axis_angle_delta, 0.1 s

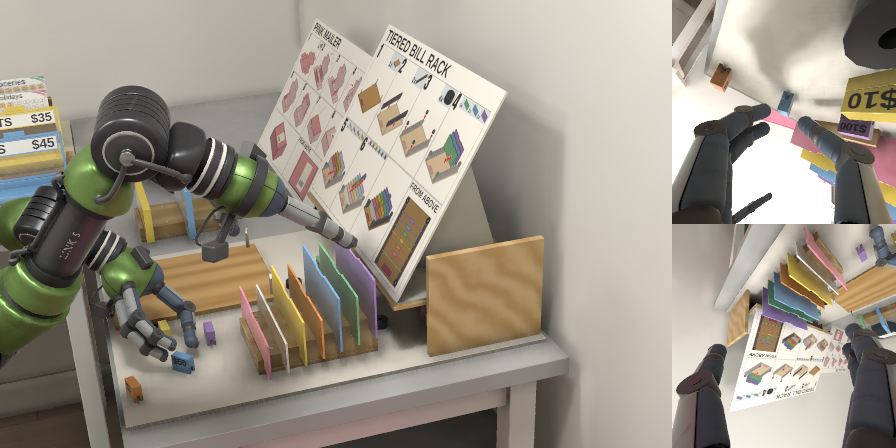R 571 -345 240, 50 50 -70, -71 71 0, 126, tips 0 -75 146, 12 74 147, -12 74 147. L 439 -208 43, 36 -74 -57, 77 58 -27, 30, tips 0 24 146, 12 -23 147, -12 -23 147. Base. Camera 352 -1324 691, 25 88 -41, 95 -29 -5

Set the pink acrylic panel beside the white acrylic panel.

right position: 0.0 0.0 0.0; rotation: -0.91 0.40 -0.11 0.1; index: 0.0 0.0 0.0; middle: 0.0 0.0 0.0
left position: -0.1 3.2 2.9; rotation: 0.43 -0.06 -0.90 4.2; gripper: 2.9; thumb: 0.0 -0.1 0.0; index: 0.0 0.0 0.0; middle: 0.0 -0.1 0.0
base: 0.0 0.0 0.0
